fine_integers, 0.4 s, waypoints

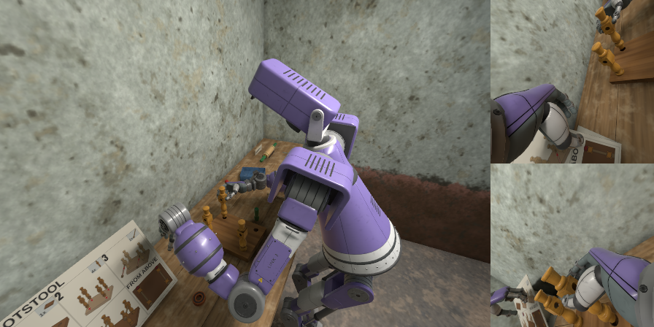R 480 -23 917, 4 100 -8, 100 -4 0, 27, tips 15 23 124, 24 64 126, 6 65 125, -10 43 56. L 494 312 953, 21 23 -95, -74 68 0, 41, tips 15 -19 124, 23 -75 125, 7 -75 125, -10 -40 66. Base. Camera -20 666 1583, 41 -76 -50, -89 -45 -4
47987,-2306,91671,-13036,-12458,-11993,2653,1524,2333,12436,2386,6441,12574,634,6530,12491,-996,4285,5583,49431,31219,95349,-11433,26047,1810,4107,1532,-1876,12423,2349,-7468,12533,654,-7500,12522,-975,-4028,6620,0,0,0

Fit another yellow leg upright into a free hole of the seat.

48200,-2229,90857,-13085,-12219,-11846,1200,1781,4634,11822,2191,5149,12176,589,5582,12116,-994,4288,5575,49403,31252,95416,-11433,26048,1810,4144,1544,-1854,12426,2348,-7413,12529,654,-7414,12490,-973,-4028,6630,-68,11,2
